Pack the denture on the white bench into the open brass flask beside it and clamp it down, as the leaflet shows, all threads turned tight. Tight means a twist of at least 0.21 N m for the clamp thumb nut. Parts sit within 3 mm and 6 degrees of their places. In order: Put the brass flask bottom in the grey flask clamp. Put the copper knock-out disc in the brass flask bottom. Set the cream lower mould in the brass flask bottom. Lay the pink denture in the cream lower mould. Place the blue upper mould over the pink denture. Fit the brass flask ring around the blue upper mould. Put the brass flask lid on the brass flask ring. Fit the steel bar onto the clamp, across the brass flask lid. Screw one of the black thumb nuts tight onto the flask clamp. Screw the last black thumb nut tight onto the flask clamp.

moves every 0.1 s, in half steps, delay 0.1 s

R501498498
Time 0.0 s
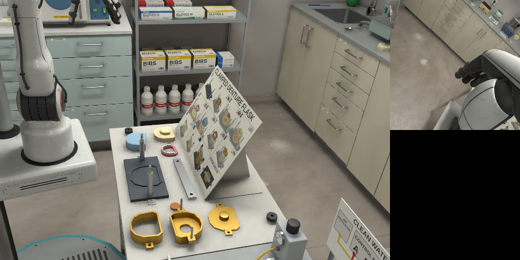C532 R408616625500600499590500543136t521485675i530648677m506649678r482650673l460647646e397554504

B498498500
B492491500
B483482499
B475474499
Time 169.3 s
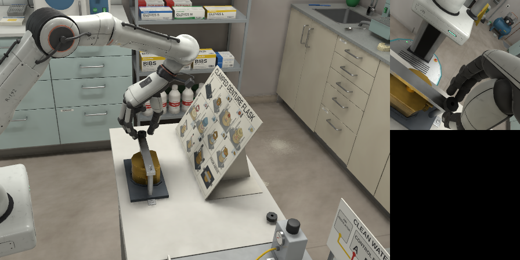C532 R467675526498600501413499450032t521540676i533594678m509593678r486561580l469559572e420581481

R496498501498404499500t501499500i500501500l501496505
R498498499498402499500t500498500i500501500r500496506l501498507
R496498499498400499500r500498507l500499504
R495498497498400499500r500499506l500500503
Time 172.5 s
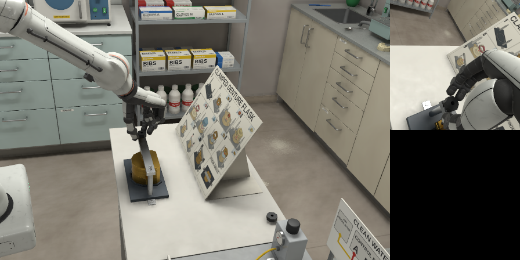C532 R466676526500600499552501586035t521539676i534594678m509595678r486557594l470556584e383555445

R501498498502456500500
R501500498500448502500
R501500498500440502500
R501500498500432502500
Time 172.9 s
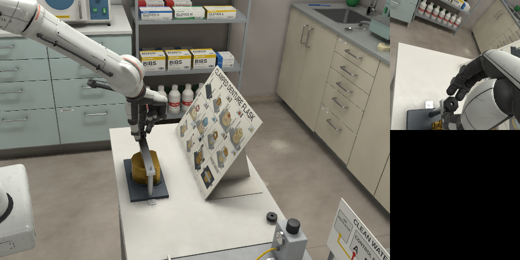C532 R466676526500600499518501598035t521539676i534594678m509595678r486557594l470556584e391557448

R501500498500426502500
R503502497499418502500
R501502498499414502500
R501502498499414502500
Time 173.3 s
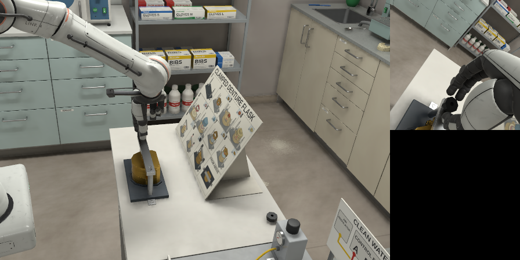C532 R467675526501600500461500592035t521539676i534594678m509595678r486557594l470556584e406562455

R501502498499426502500
R500502498499440502500
R499502496497462503500
R499500496496484501500
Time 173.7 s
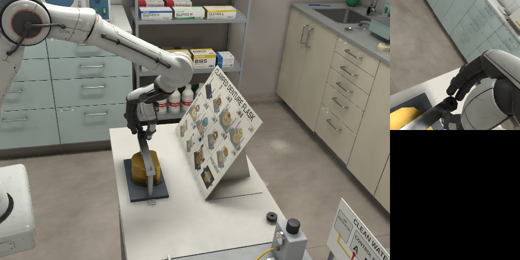C532 R467676526500600502421499562035t521539676i534594678m509595678r486557594l470556584e415569462

hold
hold
hold
hold
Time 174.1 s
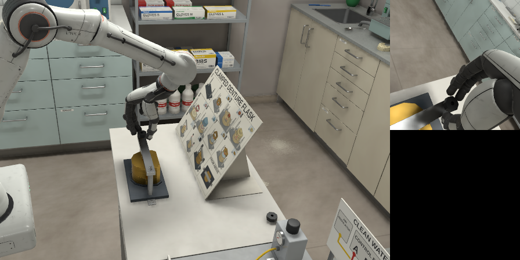C532 R467676526499600500419500559035t521539676i534594678m509595678r486557594l470556584e416569463

hold
R498500499
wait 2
R499500496
hold
Rt500501500i500498500m500498500
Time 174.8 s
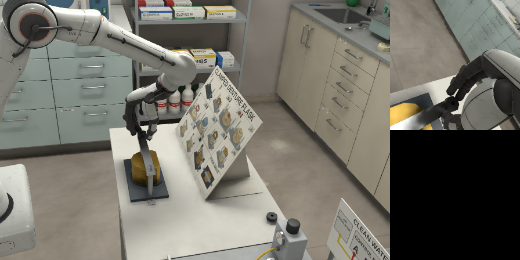C532 R467676526499600500419500559035t521539676i534594678m509595678r486557594l470556584e416569463

Rt500503500i500496500m500495500
Ri500496500
R500498498500502500500t500503500i500495500m500495500
Rt500503501i500496500m499500500
Ri500501500m500501500
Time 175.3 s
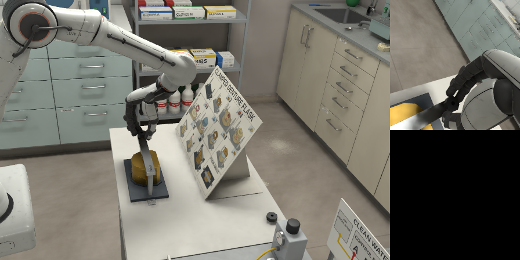C532 R467676526499600500420499560027t521542676i534590678m509590678r486557594l470556584e416569463

R500498498500502500500t500503501i500501500
R499498496500516500500t500504499i499496499m500496499r500500499
R497498497502536500500t501509497i499492498m500493498r500500496l500500496
R497496497501558498500t501508497l501500496
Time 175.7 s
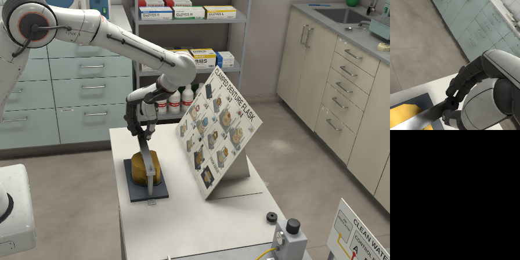C532 R467676526499600500425499566024t521545677i534590678m509590678r486557594l470556584e414567461

R499496496501576498500t502509497r500500496l501501496
R499496496501586498500t502510497i499493498r500500496l501501496
R499494496501586498500t502512496i499492498m500495498r500500496
R497494497501582498500t502515496i498491498m500494498r500501496l500501497
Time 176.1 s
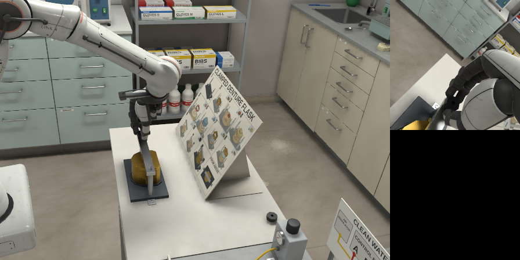C532 R466677526499600499473500596022t521545676i534589678m509588677r486557588l470557578e401560453

R497494497501576498500t502517495i498490497m499492497r500501496l500501497
R497494497501568496500r499501496l500501497
R497494497501558496500t503516495r499501496l500501497
R497494497501550498500t503515495m500493497l500501497
